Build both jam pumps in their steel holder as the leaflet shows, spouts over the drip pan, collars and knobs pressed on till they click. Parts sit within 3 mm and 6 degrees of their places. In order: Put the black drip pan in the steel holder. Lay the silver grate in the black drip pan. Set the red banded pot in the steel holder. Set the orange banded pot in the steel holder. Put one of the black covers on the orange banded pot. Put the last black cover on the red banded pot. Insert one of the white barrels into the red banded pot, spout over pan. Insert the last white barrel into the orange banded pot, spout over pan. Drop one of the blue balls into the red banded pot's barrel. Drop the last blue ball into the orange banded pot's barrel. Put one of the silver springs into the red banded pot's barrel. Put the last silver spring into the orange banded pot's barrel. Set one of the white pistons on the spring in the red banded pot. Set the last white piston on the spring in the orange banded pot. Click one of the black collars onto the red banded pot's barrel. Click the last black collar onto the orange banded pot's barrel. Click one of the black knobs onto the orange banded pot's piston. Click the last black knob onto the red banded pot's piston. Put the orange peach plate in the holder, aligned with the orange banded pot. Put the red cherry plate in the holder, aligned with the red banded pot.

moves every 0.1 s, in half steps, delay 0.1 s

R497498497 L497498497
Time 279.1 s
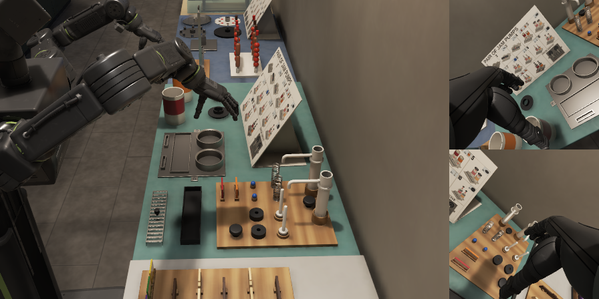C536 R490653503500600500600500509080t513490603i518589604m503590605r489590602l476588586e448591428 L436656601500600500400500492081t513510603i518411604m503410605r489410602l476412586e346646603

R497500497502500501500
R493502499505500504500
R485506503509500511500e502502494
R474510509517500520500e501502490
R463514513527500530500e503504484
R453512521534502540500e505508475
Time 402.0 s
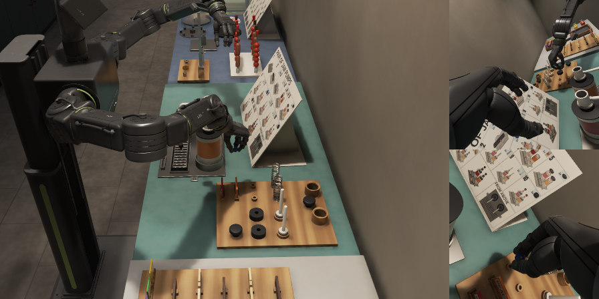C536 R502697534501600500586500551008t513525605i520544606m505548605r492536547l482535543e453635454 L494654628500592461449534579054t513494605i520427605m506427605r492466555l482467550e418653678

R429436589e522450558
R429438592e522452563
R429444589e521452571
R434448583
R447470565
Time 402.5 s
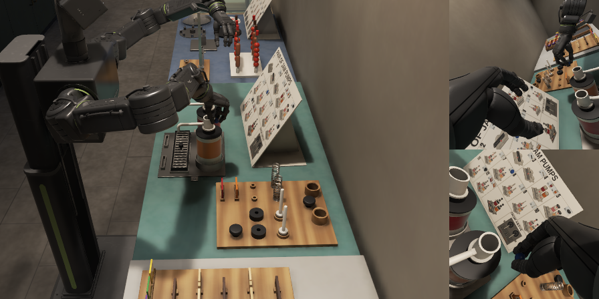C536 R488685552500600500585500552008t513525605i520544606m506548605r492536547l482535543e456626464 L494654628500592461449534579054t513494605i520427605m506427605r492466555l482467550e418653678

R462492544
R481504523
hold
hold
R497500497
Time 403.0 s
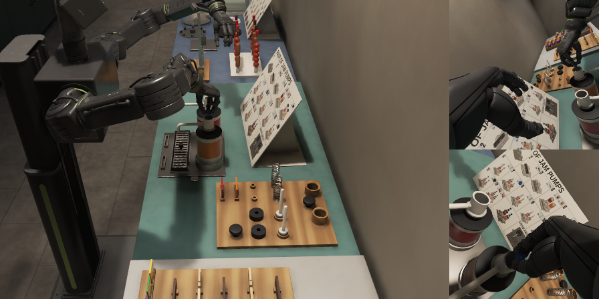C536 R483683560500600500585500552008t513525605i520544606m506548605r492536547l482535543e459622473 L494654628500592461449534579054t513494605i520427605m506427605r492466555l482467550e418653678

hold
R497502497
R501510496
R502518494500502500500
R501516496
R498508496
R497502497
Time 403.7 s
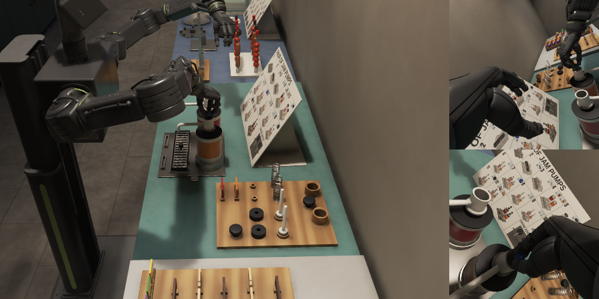C536 R483686559500600500586500551008t513525605i520544606m506548605r492536547l482535543e460624473 L494654628500592461449534579054t513494605i520427605m506427605r492466555l482467550e418653678

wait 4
R498500496
hold
hold
hold
R498498499t503511497i499498499m499497499
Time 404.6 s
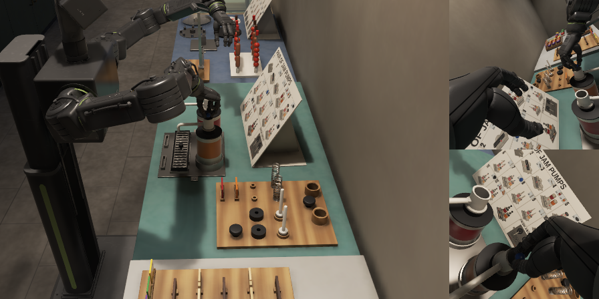C536 R483686559500600500586500551008t513525605i520544606m506548605r492536547l482535543e460624473 L494654628500592461449534579054t513494605i520427605m506427605r492466555l482467550e418653678

Rt501504499i500499500m500499500
Rt500499500i500501500m500501500
Rt500499500i500501500
Rt500498500i499502501m500502500
Rt500498500i500504501m500503500
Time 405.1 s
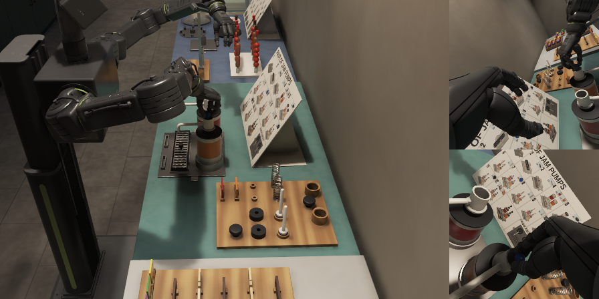C536 R483686559500600500586500551012t512523605i520545606m505549605r492536547l482535543e460624473 L494654628500592461449534579054t513494605i520427605m506427605r492466555l482467550e418653678

Rt500496500i500508500m500506500r500500501l500500501
Rt500491500i499516499m500510500r500499504l500499503
Rt500487499i499518499m500514500r500499503
Rt500491499i500515499m500511500r500499506l501498503
Rt500497500r500499504l501499503
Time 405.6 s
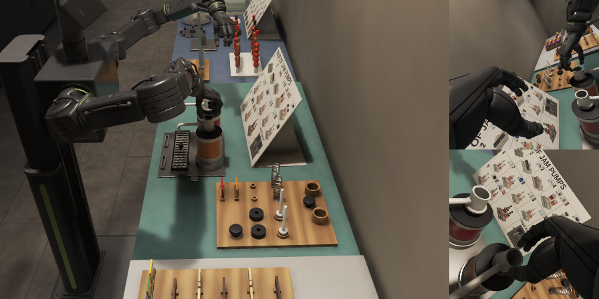C536 R483686559500600500586500551041t512511604i519564606m505564605r492534552l482533546e460624473 L494654628500592461449534579054t513494605i520427605m506427605r492466555l482467550e418653678

Rt500501500i501502500r500499504l501499502
Rr500500502
Rl500500501
R500496497
R506488492500498500500l500500501
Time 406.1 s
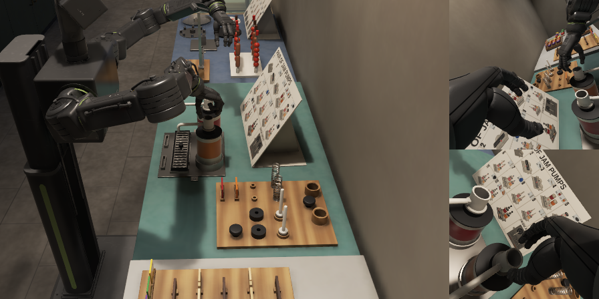C536 R483686559500600500586500551042t512512604i520566606m505566605r492534555l482532549e460624473 L494654628500592461449534579054t513494605i520427605m506427605r492466555l482467550e418653678

R519482484
R543496468500494500500
R567514455500490500500e493524462
R586530442500486500500e494536458
R594536436500486500500e495542459
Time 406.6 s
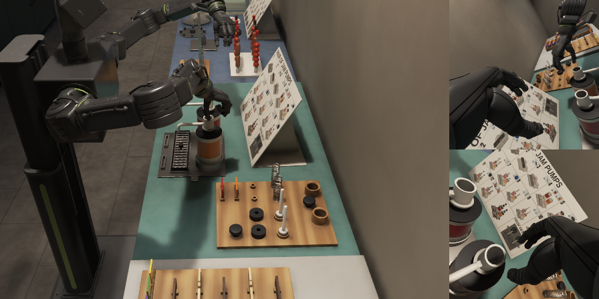C536 R493687552499600500583501556042t512512604i520566606m505566605r492534556l482532550e458627467 L494654628500592461449534579054t513494605i520427605m506427605r492466555l482467550e418653678

R597538435501486498500e497542466
R597538435501486498500
R597538435501486498500
R597538435500486497500
R597538435500488497500
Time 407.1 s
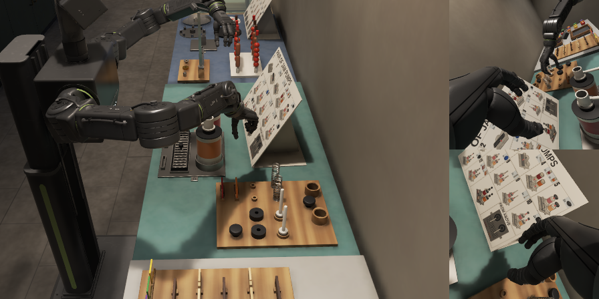C536 R515695539499600500576501565042t512512604i520566606m505566605r492534556l482532550e458636461 L494654628500592461449534579054t513494605i520427605m506427605r492466555l482467550e418653678

R594538436500488497500
R593538437501488498500
R586536442501488498500
R563540457501490498500
R538542474e511534518
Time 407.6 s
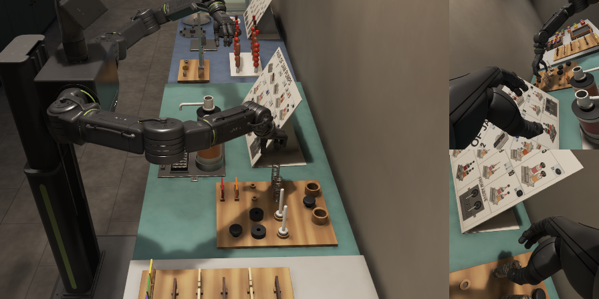C536 R534704526499600500570500572042t512512604i520566606m505566605r492534556l482532550e461648463 L494654628500592461449534579054t513494605i520427605m506427605r492466555l482467550e418653678

R515530489
hold
R498504499498500499500
hold
hold
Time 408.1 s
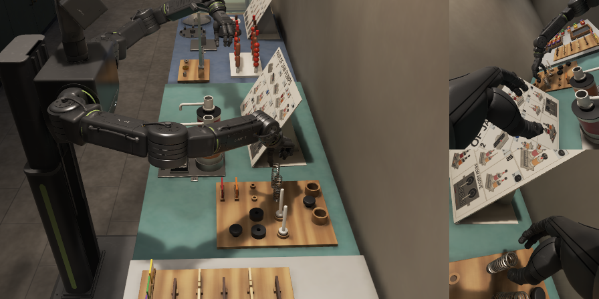C536 R537708525500600500569500572042t512512604i520566606m505566605r492534556l482532550e462650464 L494654628500592461449534579054t513494605i520427605m506427605r492466555l482467550e418653678

R496512499t500503500i500496500m500497500
R494526500t500505500i500494500m500495500
R496538499t500505500i500494500m500495500
R496538499t500505500i500493500m500495500
R497526497t500504500i500493500m500495500
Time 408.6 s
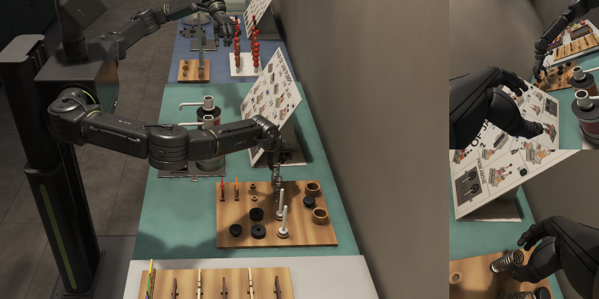C536 R536713525500600500569500572030t513517604i520559606m505561605r492534556l482532550e462653465 L494654628500592461449534579054t513494605i520427605m506427605r492466555l482467550e418653678

Rt500504500i500493499m500495500
Rt500504500i500493499m500495500
Rt500504500i500494500m500495500
Rt500499500i499500500m500495500
Rt500499500i499501500m500495500
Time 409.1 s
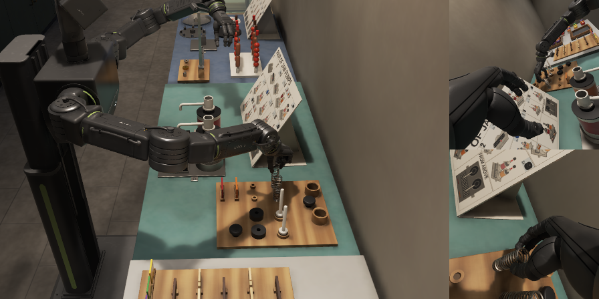C536 R536715525500600500569500572020t512520605i520552606m505553606r492534556l482532550e462654465 L494654628500592461449534579054t513494605i520427605m506427605r492466555l482467550e418653678

Rt500504499i499496499m500499499
Rt501512498i500493499m500498499r500500499l500501499
Rt501512498r500500497l501500498
R497496500t501512497i499493498m500496498l501500498
R498478499t501512497i498492497m500495497l501500498
